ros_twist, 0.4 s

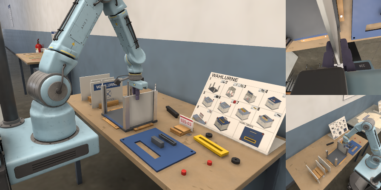R 464 64 974, 0 0 -100, 0 -100 0, 14. Camera -97 -738 1297, 58 76 -31, 80 -60 1

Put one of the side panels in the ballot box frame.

twist: {linear: {x: 0.000, y: 0.017, z: 0.089}, angular: {x: 0.00, y: 0.00, z: 0.00}}
gripper: {position: 0.014}
